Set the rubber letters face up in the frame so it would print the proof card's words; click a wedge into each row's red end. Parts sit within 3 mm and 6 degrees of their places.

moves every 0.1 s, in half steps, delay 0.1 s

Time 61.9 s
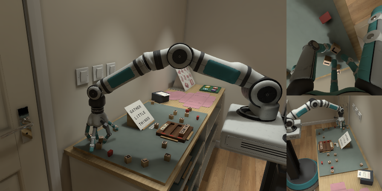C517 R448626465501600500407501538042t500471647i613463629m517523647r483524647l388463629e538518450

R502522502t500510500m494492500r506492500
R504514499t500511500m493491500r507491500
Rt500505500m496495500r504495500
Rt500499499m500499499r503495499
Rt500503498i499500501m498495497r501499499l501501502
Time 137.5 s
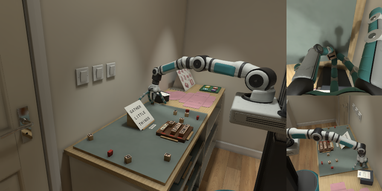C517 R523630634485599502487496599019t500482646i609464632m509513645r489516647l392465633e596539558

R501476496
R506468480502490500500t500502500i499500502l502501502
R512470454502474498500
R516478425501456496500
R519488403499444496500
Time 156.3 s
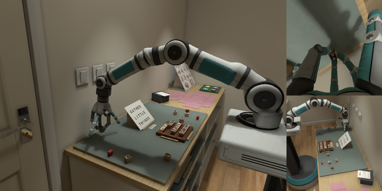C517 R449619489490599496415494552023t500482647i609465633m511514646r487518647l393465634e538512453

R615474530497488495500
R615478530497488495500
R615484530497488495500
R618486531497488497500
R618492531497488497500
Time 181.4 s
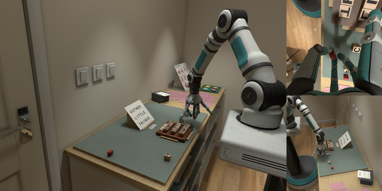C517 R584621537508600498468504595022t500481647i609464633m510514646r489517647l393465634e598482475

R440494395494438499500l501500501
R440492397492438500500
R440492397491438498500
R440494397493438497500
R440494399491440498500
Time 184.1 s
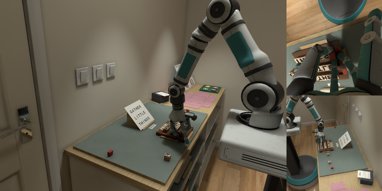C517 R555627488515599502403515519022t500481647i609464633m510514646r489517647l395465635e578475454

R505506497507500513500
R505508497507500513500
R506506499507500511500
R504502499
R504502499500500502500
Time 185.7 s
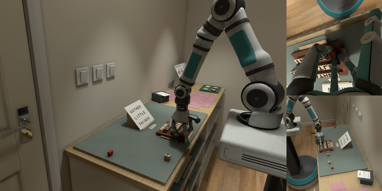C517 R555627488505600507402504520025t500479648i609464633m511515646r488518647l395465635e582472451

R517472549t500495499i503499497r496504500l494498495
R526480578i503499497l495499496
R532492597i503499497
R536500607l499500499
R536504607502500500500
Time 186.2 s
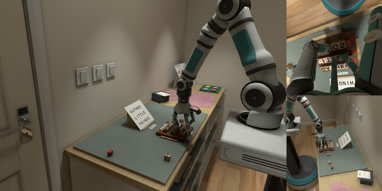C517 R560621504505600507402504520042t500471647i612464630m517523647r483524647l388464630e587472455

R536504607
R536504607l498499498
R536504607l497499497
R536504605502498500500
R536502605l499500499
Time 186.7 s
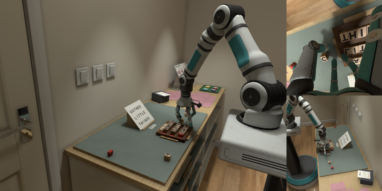C517 R570622533505600507402504519042t500471647i613463629m517523647r483524647l388464630e591480470

R534502607l499499498
R534504607l498499498
R536504605504500501500
R536502605
R535502603l499500499
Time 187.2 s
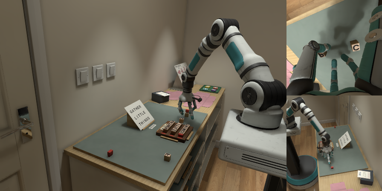C517 R579624563505600508402503519042t500471647i613463629m517523647r483524647l388463630e595492485

R532506597
R528508588
R520508561
R512508534
R507504513
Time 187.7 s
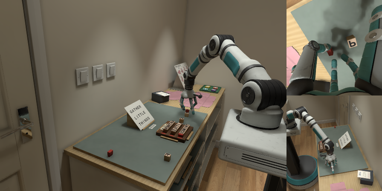C517 R587626587505600508402503519042t500471647i613463629m517523647r483524647l387463629e598509497

hold
hold
hold
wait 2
R499496496
hold
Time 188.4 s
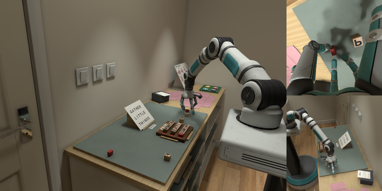C517 R588627589505599509402503519042t500471647i613463629m517523647r483524647l387463629e599511498

R499496496
hold
hold
hold
R502510498t500503500m498497500r503496500
R502522498t500507500m496494500r505493500
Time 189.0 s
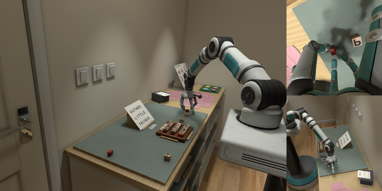C517 R587627589505599509402503519042t500471647i613463629m517523647r483524647l387463629e599511498

R502522498t500510500m494492500r506491499
R500512498t500511500m493491500r505493499
R500504498t500505500m497495500r504495500
Rt500501499m499499499r501499499
Rt500502498i498501502m500499499r501497498l502501502
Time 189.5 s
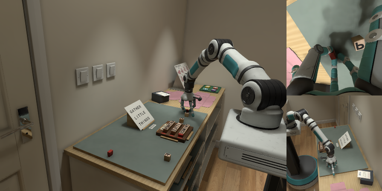C517 R587631589505599509402503519022t500481648i613463629m510514647r488517648l387463629e598513499

R502496498i496502504r501496497l504501503
R501484496i495502505l504501504
R498470490i495501504r501497499l504501504
R484458465500500498500
R471454433i499500500l501500500
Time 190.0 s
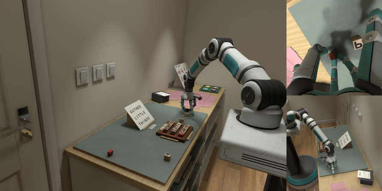C517 R587629589505599509402503519022t500481647i609465633m510513646r488517647l390464632e598511498

R459456409499500496500t500502499i499501501r502496498
R454462396
R451466390497500497500
R450470388497500497500
R450476388497502497500
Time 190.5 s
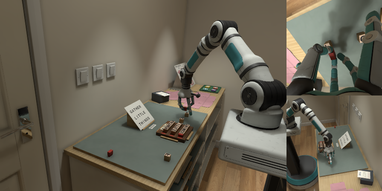C517 R576618565508599509402506519022t500481647i606466635m510513646r488517647l396466637e593491483

R450480388495502495500
R450484388
R450490386497500497500
R450498386497500497500
R450504388495500497500
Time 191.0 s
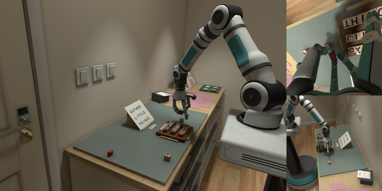C517 R563614534512599507402510519022t500481647i606466635m510513646r488517647l396466637e587478467

R450510388495502497500
R451514390497502497500
R454518394497500497500
R458518403497500497500
R470518429
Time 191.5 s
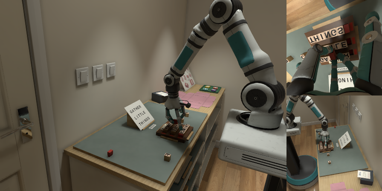C517 R549617504516599505403515520022t500481647i606466635m510513646r488517647l396466637e580474455

R483518459
R494510483496500501500
hold
hold
hold
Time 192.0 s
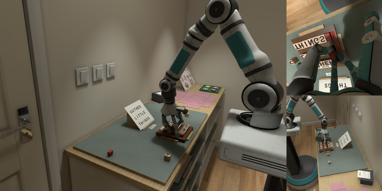C517 R544620493517599503403516519022t500481647i606466635m510513646r488517647l396466637e576475452

hold
R502500502
R503500503
hold
hold
hold
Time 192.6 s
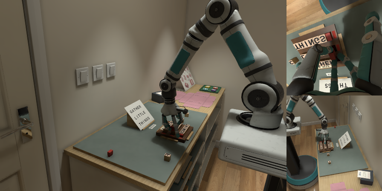C517 R544620494517599503403516519022t500481647i606466635m510513646r488517647l396466637e576475452

R502516500
R502532500498502500500
R502530500
R502518502498500500500
R502508500500500502500
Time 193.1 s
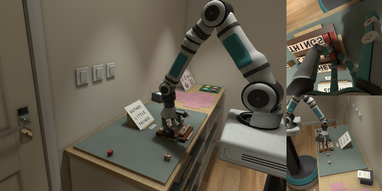C517 R544626494517599501403516520022t500481647i606466635m510513646r488517647l396466637e573478455

R500502500503500505500
R504504499507500511500
R506506499507500513500
R507506496507500513500
R505506497505500511500
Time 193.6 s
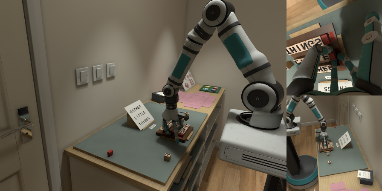C517 R544628494509599506402508520022t500481647i606466635m510513646r488517647l396466637e574477455

hold
R504500499m500501500r500496499
hold
hold
R502502500t500502499r501497499l496499497
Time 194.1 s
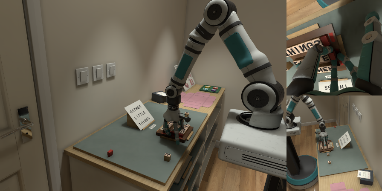C517 R545629493505600507402504520022t500481647i606466635m510513646r488517647l396466637e575476455

Rt500501500r500499500l499500499
Rt500499500r500501500l501500500
R502498502r499501500l501500501
R502494502m501501500r499502500
R502488500t500499500m501502500
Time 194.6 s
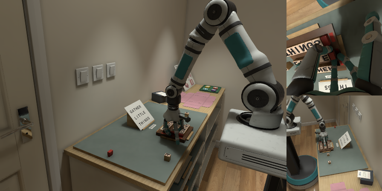C517 R545629493505600507402504520023t500479647i606466635m510513646r488517647l395466636e575476455

R502480498t500497500m502503500r498503500l501500501
R497476495502502500500t500494500i502499498m505507501r496505500l498499498
R477480487500514500500t500493500i505498496m506508501r496505500l495499496
R454484478500526502500i506498495
R432492464498538502500
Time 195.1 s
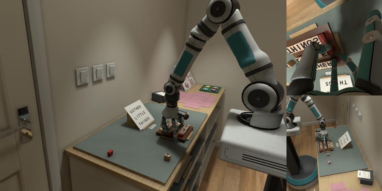C517 R541624491506600507404504527038t500473647i609465633m515521646r484523647l394465635e577474452

R415496451498548502500i502499498m501502500l496499496
R404500448498554502500l496499496
R402500446498556500500i502499498
R402500446498556500500l497499498
R402500446500556502500i501500499
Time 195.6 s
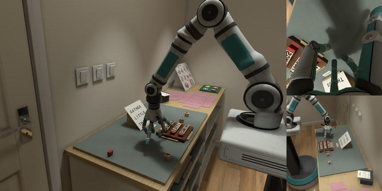C517 R516623478508600503427504568042t500471647i612463630m517523646r483524647l391465633e566478447

R402502448500556502500l497499497
R402502446498556500500
R402500448498556500500
R402500448500556500500
R402500448500556500500
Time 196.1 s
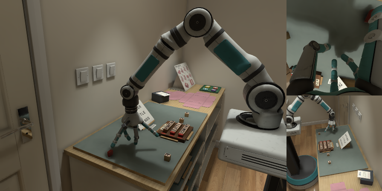C517 R492624464509600499467504594042t500471647i612464629m517523646r483524647l388464630e552487441

R404502448500554500500
R414504454500548498500
R428504461500542498500
R451506474500528500500
R475508487500516502500
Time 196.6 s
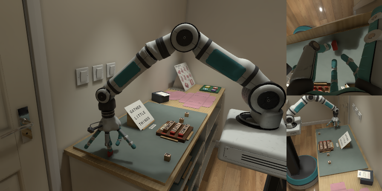C517 R465625450510599495516503599042t500471647i613464629m517523646r483524647l388464630e539500436

R492506494
hold
R502498502498500500500
hold
R502498502500500500500
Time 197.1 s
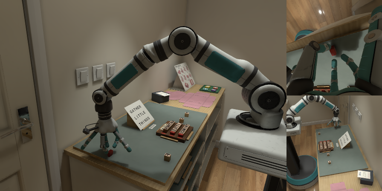C517 R463627449509599494521504598042t500471647i613464629m517523646r483524647l388464630e537503435

hold
R504500501t500503500m499499500r501498500
R504510501500498500500t500506500m497496500r503495500
R502522502t500509500m495493500r505493500
R502522502500498502500t500510500m494491500r506491500
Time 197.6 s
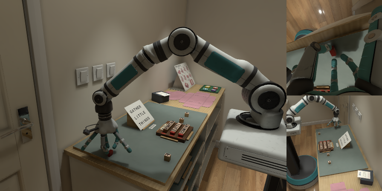C517 R463628449510599495520503598035t500476647i613464629m515521647r485521647l388464630e537504435

R502512502t500506500r504495500
R502504502t500501499r501499499
Rt500504498m499499499r502496498
Ri497501503l503501502
R502496500i496501503m500500499l504501504
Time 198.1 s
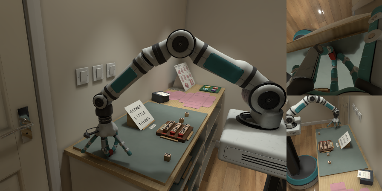C517 R463631449509599495520503598022t500482647i613464629m510514646r488517647l388464630e536506435

R504484501l504501504
R509472504500496500500i498501502l504501503
R526468517500484500500i497501502l501500501
R548470532498470500500
R573476551498456498500r502495498l501500501
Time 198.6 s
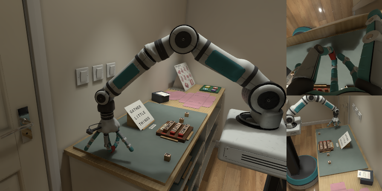C517 R467626452509599496511503599021t500482647i607465634m510514645r488518648l392465634e538502436

R591482566498444498500l500500499
R600488570496438499500
R602488569496438499500
R602488569495436497500
R600488570495436497500
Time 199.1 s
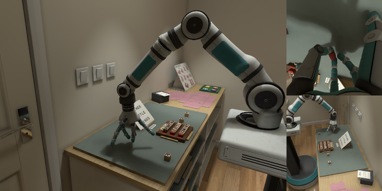C517 R491623469512599498459507591021t500482647i606466635m510514645r488517648l395466636e550489443

R600490570495436497500
R602490569495436497500
R602488569495438495500
R599488568495438495500
R590492564495442495500
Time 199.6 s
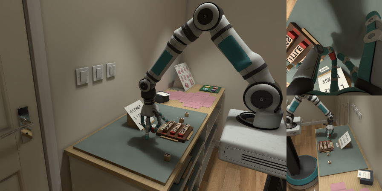C517 R519620488515599501415512551021t500482647i606466635m510514645r488517648l396466637e563481450

R576496555495452497500
R553502537497468497500
R531506522500480498500
R514506507
R504502501
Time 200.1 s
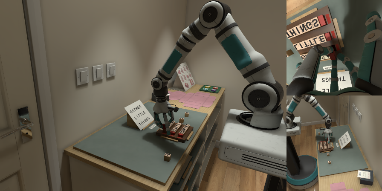C517 R534620499516599503403515520021t500482647i606466635m510514645r488517648l396466637e571479455

hold
hold
R502516500498498498500
R504530499496496499500
R502528502498498500500
R502518502500500502500
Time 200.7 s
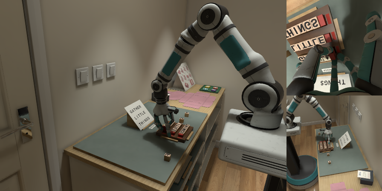C517 R534624499517599501403516518021t500482647i606466635m510514645r488517648l396466637e569481457

R500508500503500503500
R500504500503500505500
R502504500505500511500
R506506499507500513500
R507506496507500513500
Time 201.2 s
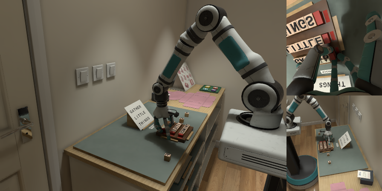C517 R534627499512599504402511518021t500482647i606466635m510514645r488517648l396466637e569482458

R507506496507500511500
hold
R504502499
hold
hold
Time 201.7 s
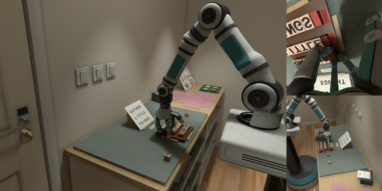C517 R534629499505600508402503519021t500482647i606466635m510514645r488517647l396466637e571480457

Rt500502499r501497499l498499498
R502504500t500501500r500500501l499500500
R502502500t500499500r500501500
R503500497m501501500r499501500
R502496500t500499500m501502500r499502500l500499500
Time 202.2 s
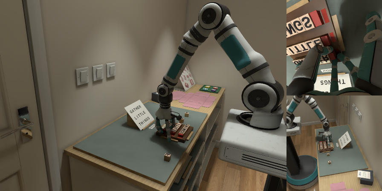C517 R534629499505600508402503519022t500481648i606466635m510514645r489517647l396466637e571480457

R502490500t500499500r498502500
R502482500t500495499m503504500r497504500l500500501
R502478500i504499497m503504501r497502500l496499497
R502478500i505498496r499501500l494499495
R502480500i505498496m502502501r500499499l495499496
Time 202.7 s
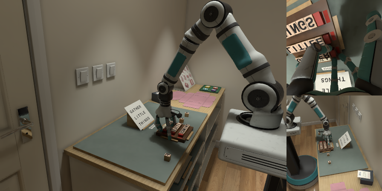C517 R534625499505600508402504519032t500476647i607465633m513518646r485521647l394465636e572478456

R502486500i504499497l496499496
Rl496499496
hold
Rm500501500
Rt500502500m499499500r501499500l495498495
R502500502500502502500t500505500m497496500r503496500
R503502503502502502500t500508500m495493500r505493500
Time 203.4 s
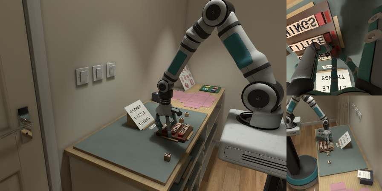C517 R534623499505600508402504519032t500476647i613464629m514519646r486520646l392465633e574477454

R502504502502502500500t500510500m494491500r506492500
Rt500505500m498497500r502497500
R500502500t500503499i498500502m498498499r501498499l498500498
Rt500501500i500500499m499498500r501499500l497499497
R502502500t500504500m497496500r503496500
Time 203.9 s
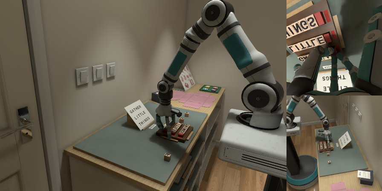C517 R534624500505599509402503520014t500486646i612464630m509512647r491513646l391464633e573477455

R502502500
R502506500t500502499i502499498m498498499r501498499
R502508502t500502499i502499498m498498499r501498499l498500498
R502514502t500500501i504499496m499500500r501499500l496499496
R504522499t500501500i503499497m498499499r501500500l497499497
